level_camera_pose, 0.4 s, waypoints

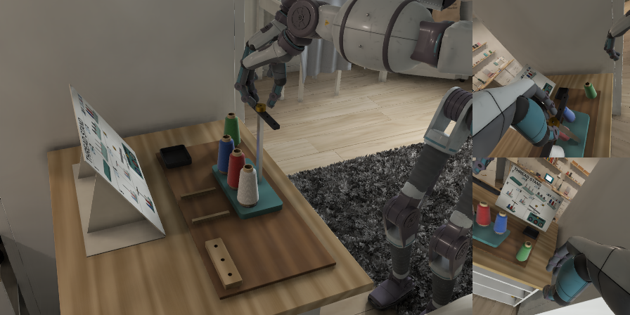R 82 606 1445, 0 100 -1, -98 0 -22, 31, tips 22 32 153, 33 84 155, 9 84 154. L 64 527 1085, 0 100 0, 92 0 -38, 24, tips 21 -36 153, 34 -80 155, 9 -81 154. Camera 807, 0 54 84, 100 0 0
R520652611500600499402500478031t500500500i500500500m500500500 L516632521500600500592500462024t500500500i500500500m500500500

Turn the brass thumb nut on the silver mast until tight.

R520651611500600499402499478031 L516631521500600500598501518024i500501500m500501500
